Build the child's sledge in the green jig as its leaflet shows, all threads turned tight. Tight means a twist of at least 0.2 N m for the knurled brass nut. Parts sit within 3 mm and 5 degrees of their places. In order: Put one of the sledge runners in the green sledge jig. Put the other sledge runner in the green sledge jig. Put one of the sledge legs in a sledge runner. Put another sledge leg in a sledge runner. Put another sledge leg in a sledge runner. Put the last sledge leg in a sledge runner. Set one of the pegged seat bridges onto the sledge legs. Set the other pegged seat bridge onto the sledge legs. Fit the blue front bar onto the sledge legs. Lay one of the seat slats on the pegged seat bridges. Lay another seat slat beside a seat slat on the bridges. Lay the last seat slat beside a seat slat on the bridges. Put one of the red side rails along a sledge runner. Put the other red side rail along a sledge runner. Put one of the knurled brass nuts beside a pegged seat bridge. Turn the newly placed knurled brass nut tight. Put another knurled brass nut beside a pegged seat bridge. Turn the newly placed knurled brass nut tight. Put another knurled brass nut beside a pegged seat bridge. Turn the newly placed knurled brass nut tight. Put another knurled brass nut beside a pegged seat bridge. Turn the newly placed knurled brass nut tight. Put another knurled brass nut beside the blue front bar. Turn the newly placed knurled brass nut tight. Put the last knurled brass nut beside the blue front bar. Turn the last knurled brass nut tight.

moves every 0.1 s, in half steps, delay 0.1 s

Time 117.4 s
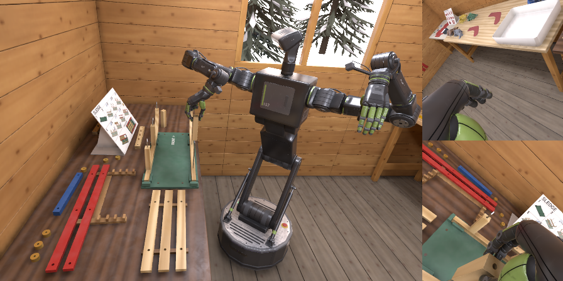C529 R492626530501600501401502487019t515529625i524563625m506563625r490543556l478541551e480574600 L638587454500600500541500591096t515512623i521394624m504394625r487393622l472396602e704588492

R500504504
hold
hold
R500498502
R500500502
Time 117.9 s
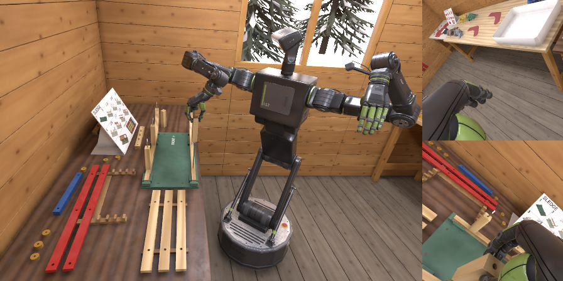C529 R492627530501600501401502487019t515529625i524563625m506563625r490543556l478541551e480574600 L638587454500600500541500591096t515512623i521394624m504394625r487393622l472396602e704588492

R500512502
R498526502
R498532502500500498500
R498534502
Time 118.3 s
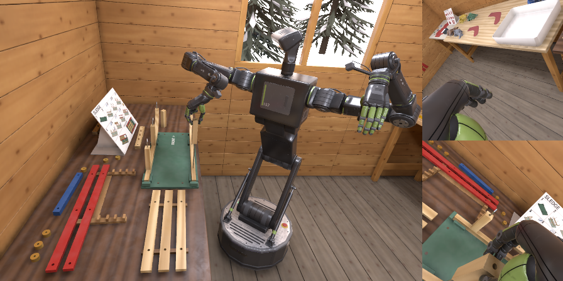C529 R492631530502600502401502487019t515529625i524563625m506563625r490543556l478541551e479576600 L638587454500600500541500591096t515512623i521394624m504394625r487393622l472396602e704588492

R498538502
R500542502
R500550502e498516490
R500558502e498518488
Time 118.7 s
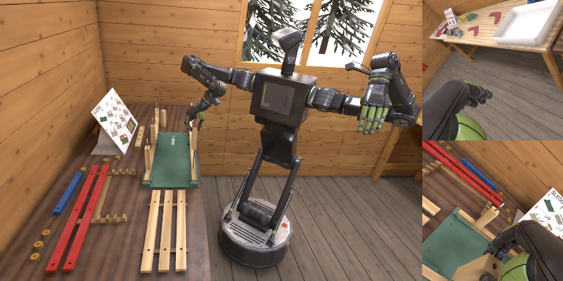C529 R491640529502600502401503487019t515529625i524563625m506563625r490543556l478541551e479580599 L638587454500600500541500591096t515512623i521394624m504394625r487393622l472396602e704588492

R502560504
R502560504
R500560504
R500560502
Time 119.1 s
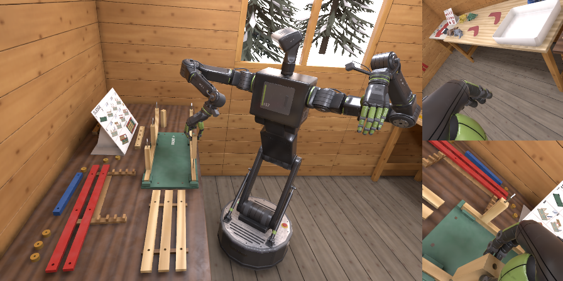C529 R492653529502600502401503487019t515529625i524563625m506563625r490543556l478541551e478585597 L638587454500600500541500591096t515512623i521394624m504394625r487393622l472396602e704588492

R500558502
R500550504e500520488
R500538504e500512490
R500524502
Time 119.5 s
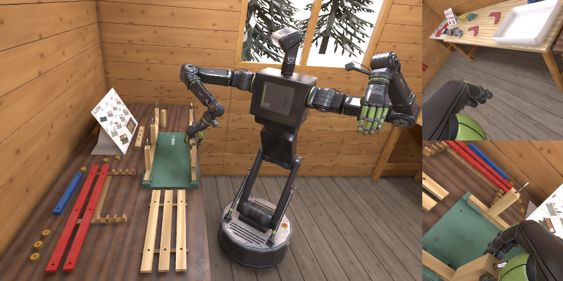C529 R491665529502600502401503487019t515529625i524563625m506563625r490543556l478541551e477590594 L638587454500600500541500591096t515512623i521394624m504394625r487393622l472396602e704588492

R500518502
R500514504
R500508502
R500502502t500510497i499497499m500494497
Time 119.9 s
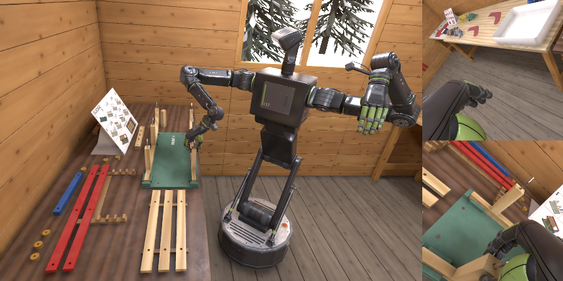C529 R491669529502600501401503487019t515529625i524563625m506562625r490543556l478541551e477592593 L638587454500600500541500591096t515512623i521394624m504394625r487393622l472396602e704588492

Rt500503499i500499500m500498499
Rt500499500i500501500m500501500
Rt500497500i500503500m500503500
Rt500495500i500505500m500505500
Rt500495500i500507500m500508500r500498504l500500503
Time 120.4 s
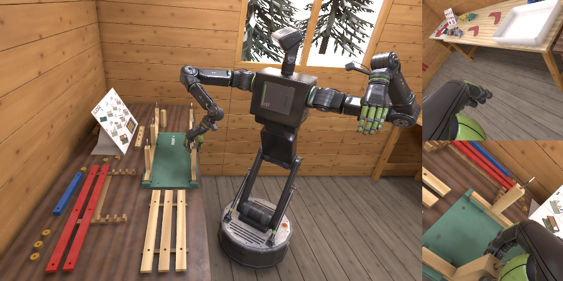C529 R491670529502600501401503487024t515526625i524565625m506565625r490543556l478541551e477593593 L638587454500600500541500591096t515512623i521394624m504394625r487393622l472396602e704588492

Rt500497500i500504500m500505500r500499503l500499503
Rt500499500r500498507l501498506
Rt500501500r500499504l500499503
hold
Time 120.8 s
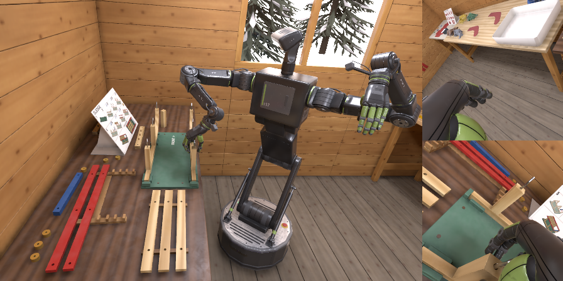C529 R491670529502600501401503487033t515522625i524570625m506570625r490541561l479540555e477593593 L638587454500600500541500591096t515512623i521394624m504394625r487393622l472396602e704588492

Rr500500502l500500502
hold
Rr500500502
R500494502r500500502l500500502
R500480502
R500464502r500500502
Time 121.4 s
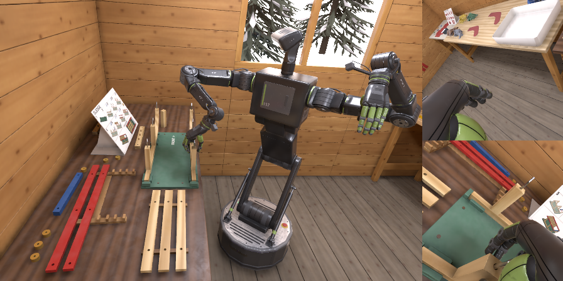C529 R491669529502600501401503487032t515523625i524570625m506570625r490540564l478540558e477593593 L638587454500600500541500591096t515512623i521394624m504394625r487393622l472396602e704588492

R500450504l501499501
R500436502
R500420502500500502500e504460512
R502406502e506456512
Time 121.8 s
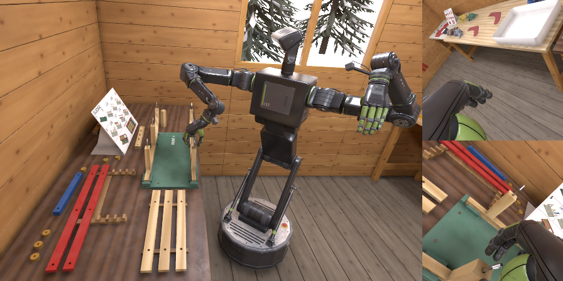C529 R491659529502600501401502487032t515523625i524570625m506570625r490540566l479539560e477589595 L638587454500600500541500591096t515512623i521394624m504394625r487393622l472396602e704588492

R502408502498500502500e506458516
R500416502498500502500
R500436502
R500456502
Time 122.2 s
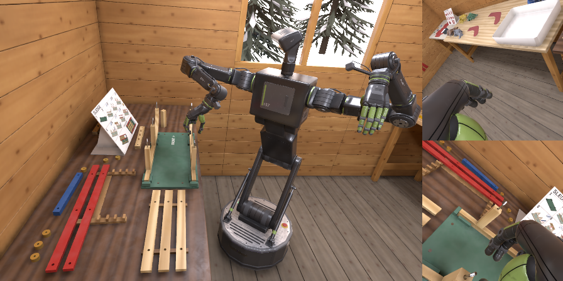C529 R492641529500600500401500487032t515523625i524570625m506570625r490540566l479539560e479580599 L639587454500600500541500591096t515512623i521394624m504394625r487393622l472396602e704588492

R498478502
R498492502
hold
hold
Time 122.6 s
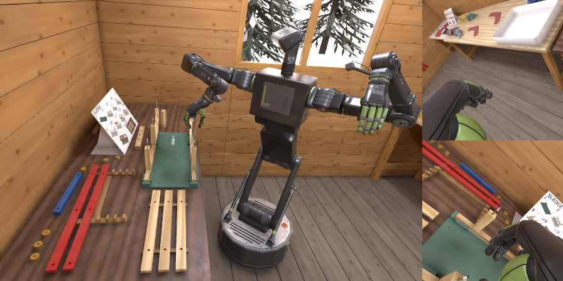C529 R491635529500600500401500487032t515523625i524570625m506570625r490540566l479539560e479578599 L638587454500600500541500591096t515512623i521394624m504394625r487393622l472396602e704588492

B500500498
B500500490
B500500479
B500500468
B500500459
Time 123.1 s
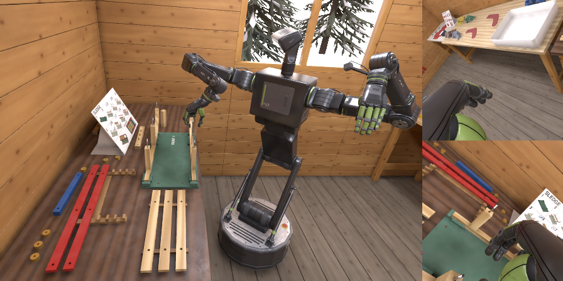C529 R490635533500600500401500490032t515523625i524570625m506570625r490540566l479539560e479578603 L635587453500600500544500590096t515512623i521394624m504394625r487393622l472396602e701588489

B501500450
B501500441
B501500433
B500501427
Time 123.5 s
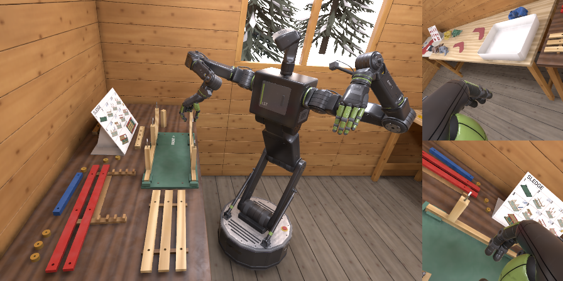C529 R483635550500600500400500504032t515523625i524570625m506570625r490540566l479539560e483578621 L615587450500600500556500583096t515512623i521394624m504394625r487393622l472396602e686588476

B500501424
B501500421
B501500420
B501500419
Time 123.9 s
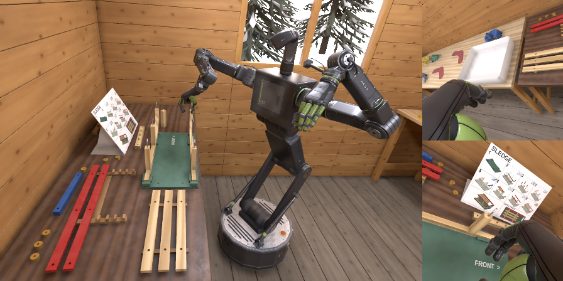C529 R479635578500600500404500527032t515523625i524570625m506570625r490540566l479539560e495578647 L585587451500600500573500568096t515512623i521394624m504394625r487393622l472396602e660588461

B500500422
B500500425
B501500430
B501501436
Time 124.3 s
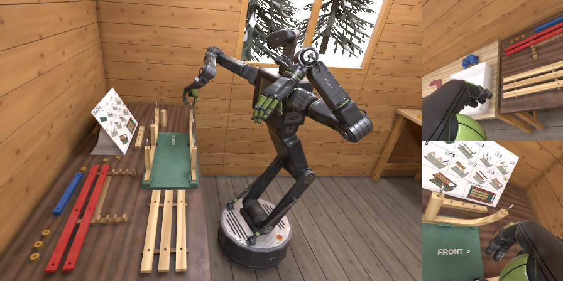C529 R481635608501600500412501548032t515523625i524570625m506570625r490540566l479539560e512578672 L554587460500600500587500549096t515512623i521394624m504394625r487393622l472396602e629588451

B500501443
B500500452
B501500462
B500500472
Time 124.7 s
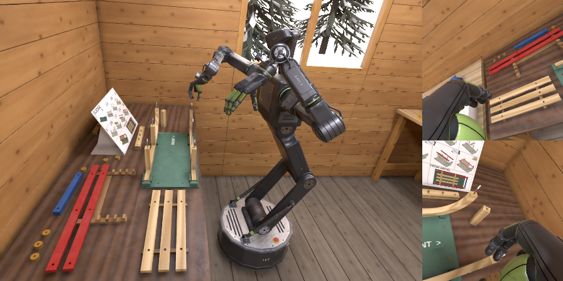C529 R486635629500600500422500563032t515523625i524570625m506570625r490540566l479539560e529578686 L534587470500600500594500533096t515512623i521394624m504394625r487393622l472396602e606588449

B500500483
hold
hold
R499500502t500499500i500501501m500501500 B500500500
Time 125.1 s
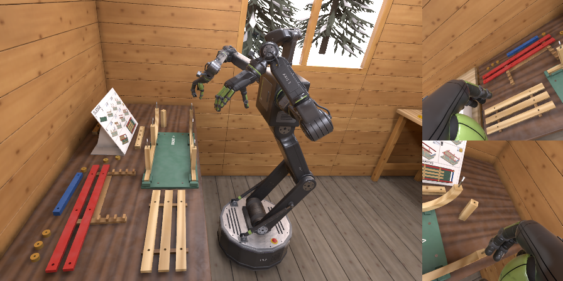C529 R489635636500600500426501567032t515523625i524570625m506570625r490540566l479539560e535578690 L527587475500600500596500528096t515512623i521394624m504394625r487393622l472396602e598588449

R487506509500498500500t500498500i500502501m500502500
R470514519500496500500i500502500
R450524531500492500500
R432532539499490502500
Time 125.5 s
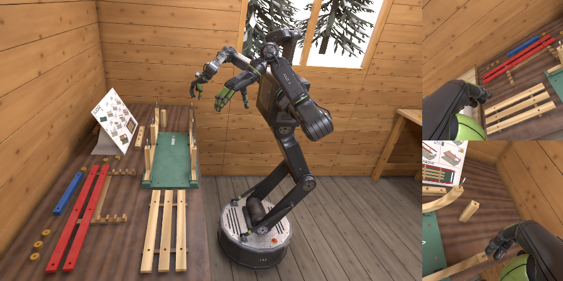C529 R486637637501600500425501566035t515522625i524572626m506572625r490540566l479539560e535579691 L527587475500600500596500528096t515512623i521394624m504394625r487393622l472396602e598588449

R421538545499488502500
R413540549502486501500e496520502
R410540549502486501500e491516495
R410540549500486503500e487520491
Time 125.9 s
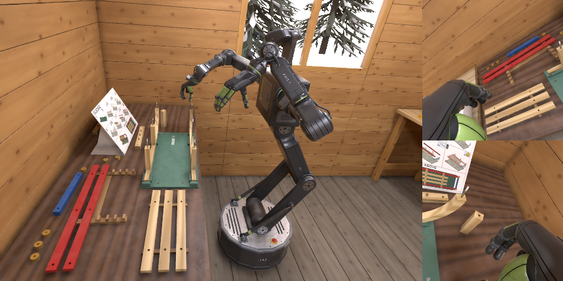C529 R469645646501600500420501559036t515521625i524573625m506572625r490540566l479539560e535584693 L527587475500600500596500528096t515512623i521394624m504394625r487393622l472396602e598588449

R411542550500486503500e484526488
R410540549500486503500e476526479
R411542548500486503500e470528471
R413540546500488503500e469528465
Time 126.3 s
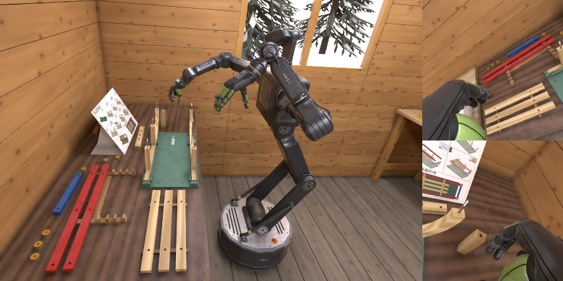C529 R449654656501600500414501551036t515521625i524573625m506572625r490540566l479539560e531589689 L527587475500600500596500528096t515512623i521394624m504394625r487393622l472396602e598588449

R421538543500488503500
R433534535500490503500
R456530523500494503500
R477524512500496503500
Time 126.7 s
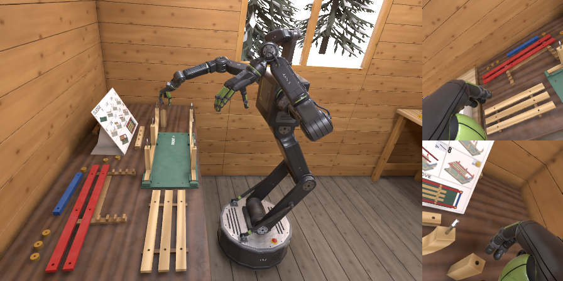C529 R432663665501600500410501543036t515521625i524573625m506572625r490540566l479539560e524595682 L527587475500600500596500528096t515512623i521394624m504394625r487393622l472396602e598589449

R492514506
R499504502499500502500
hold
hold
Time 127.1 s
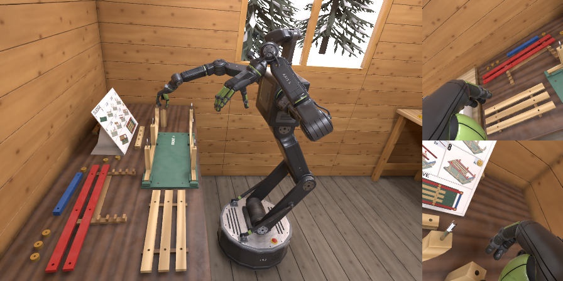C529 R429667666500600500409500542036t515521625i524573625m506572625r490540566l479539560e523598679 L527587475500600500596500528096t515512623i521394624m504394625r487393622l472396602e598589449

hold
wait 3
R503496500
hold
hold
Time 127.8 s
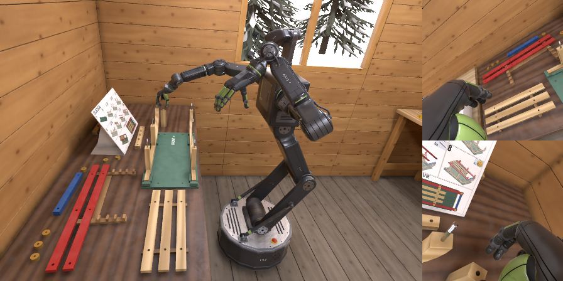C529 R429666666500600500409500542036t515521625i524573625m506572625r490540566l479539560e523598679 L527587475500600500596500528096t515512623i521394624m504394625r487393622l472396602e598589449

hold
R503518500
R504536501
R504542501
R504536501
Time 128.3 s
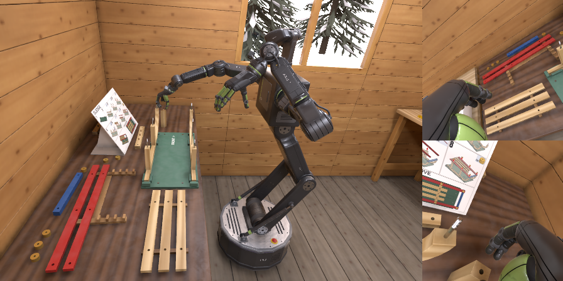C529 R429670666500600500409500542036t515521625i524573625m506572625r490540566l479539560e522600679 L527587475500600500596500528096t515512623i521394624m504394625r487393622l472396602e598589449

R503534500
R503528503
R503516503
R503504500
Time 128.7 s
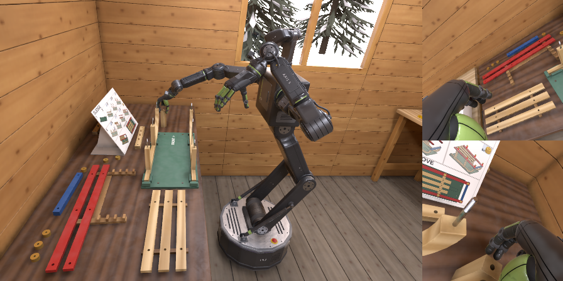C529 R429678666500600500409500542036t515521625i524573625m506572625r490540566l479539560e522604677 L527587475500600500596500528096t515512623i521394624m504394625r487393622l472396602e598589449

hold
hold
Rt500506500i500496500m500495500
hold
Rt500506500i500496500m500495500
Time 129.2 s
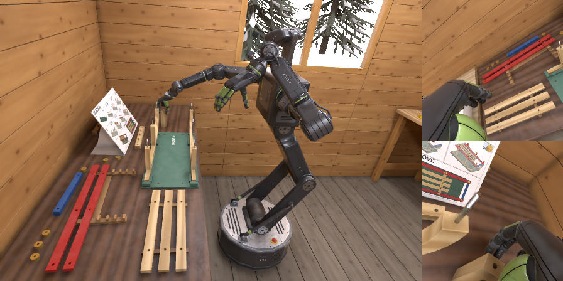C529 R429679666500600500409500542035t515522625i524572625m506572625r490540566l479539560e522605677 L527587475500600500596500528096t515512623i521394624m504394625r487393622l472396602e598589449

Rt500505500i500496500m500495500
Rt500505500i500496500m500495500
Rt500505500i500496500m500495500
Rt500500499i500496500m500500499
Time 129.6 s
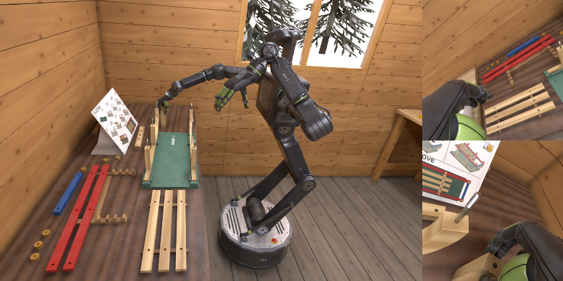C529 R429679666500600500409500542022t515529625i524566625m506565626r490540566l479539560e522605677 L527587475500600500596500528096t515512623i521394624m504394625r487393622l472396602e598589449

Rt500503499i499500500m500499499
Rt501509498i499499500m500496499r500500499l500500499
Rt501514497i499497499m500494499r500500497l500500497
Rt501515496i499494498m500492498l501500497
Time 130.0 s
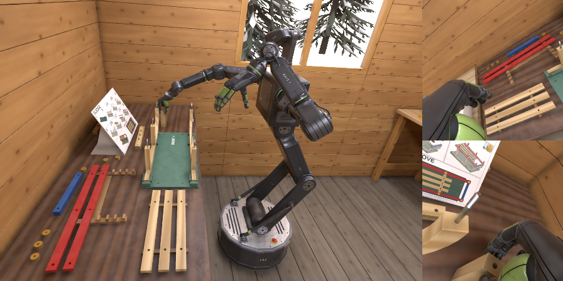C529 R429679666500600500409500542021t515529625i523566625m506565625r490540566l479539560e522605677 L527587475500600500596500528096t515512623i521394624m504394625r487393622l472396602e598589449

Rr500500497
Ri500493498m499492497r500500497l501501497
hold
Rr500500497
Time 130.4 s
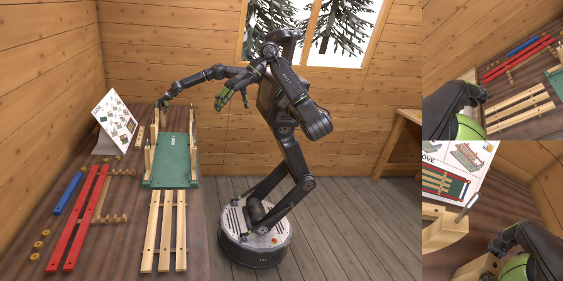C529 R429679666500600500409500542019t515530625i524565625m506564626r491540562l480539556e522605677 L527587475500600500596500528096t515512623i521394624m504394625r487393622l472396602e598589449

Rr499500497l500500498 E502500
E518498
Rr500501497l500500498 E547496
E581492
E609490
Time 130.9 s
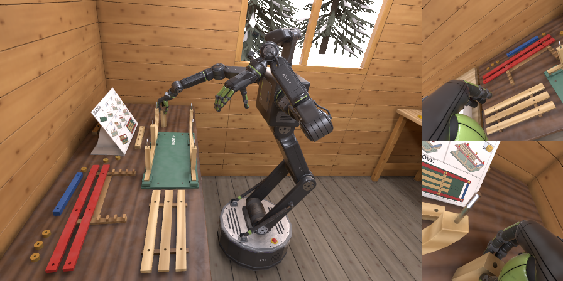C529 R429679666500600500409500542019t515530625i524565625m506564626r490540559l479540553e522605677 L527587475500600500596500528096t515512623i521394624m504394625r487393622l472396602e598589449

Rr499501499l500501499 E624488
E621489
E600491
Rt500514496r500501499l500501499 E565494
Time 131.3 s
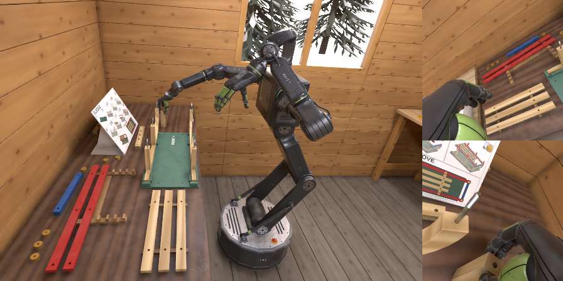C529 R429679666500600500409500542019t515530625i524565625m506564626r490542557l479541552e522605677 L527587475500600500596500528096t515512623i521394624m504394625r487393622l472396602e598589449

hold
hold
hold
hold
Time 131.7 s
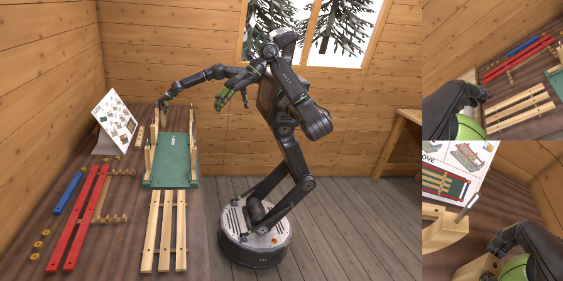C529 R429679666500600500409500542019t515530625i524565625m506564626r490542556l478542551e522605677 L527587475500600500596500528096t515512623i521394624m504394625r487393622l472396602e598589449

hold
hold
R502478502e498484500
R502454500
R502426500
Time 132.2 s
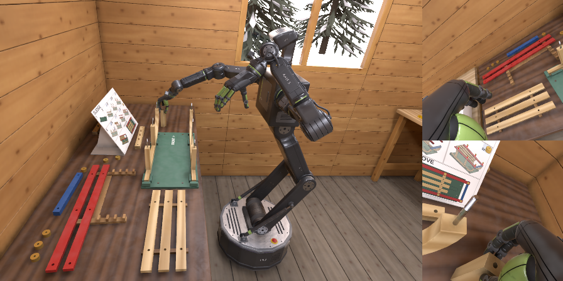C529 R429676666500600500409500542019t515530625i524565625m506564626r490542556l478542551e522604677 L527587475500600500596500528096t515512623i521394624m504394625r487393622l472396602e598589449

R502410502
R502394502
R502386498e509450507
R506384494e508444503
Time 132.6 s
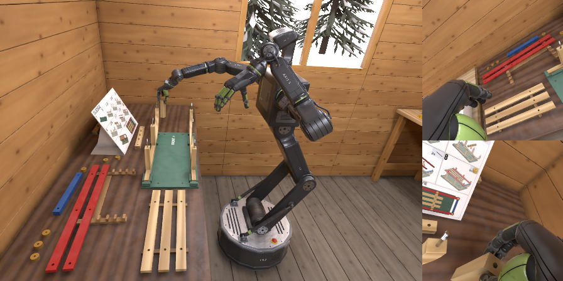C529 R429657666500600500409500542019t515530625i524565625m506564626r490542556l478542551e524595681 L527587475500600500596500528096t515512623i521394624m504394625r487393622l472396602e598589449

R513386485500498500500
R526396468500494500500
R538406451500490500500
R549424436500486500500
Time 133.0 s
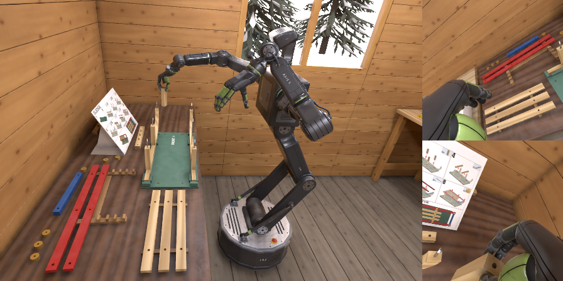C529 R433634661499600500408499539019t515530625i524565625m506564626r490542556l478542551e526584683 L527587475500600500596500528096t515512623i521394624m504394625r487393622l472396602e598588449

R558444423500484498500e517468509
R565462415500482498500e512472505
R567478410498482498500e510480503
R569488408498480498500e504484498
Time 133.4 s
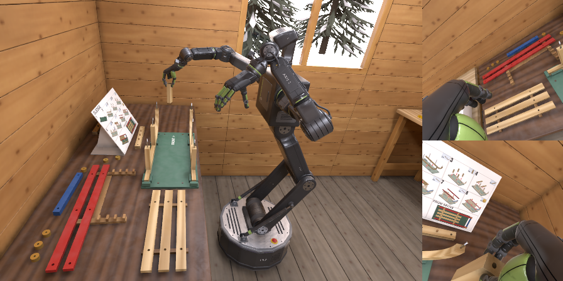C529 R445623644499600501404499528019t515530625i524565625m506564626r490542556l478542551e530577685 L527587475500600500596500528096t515512623i521394624m504394625r487393622l472396602e598588449

R569490406500480498500
R569490406500480500500
R569490408498480500500
R569492410498482498500e490482477
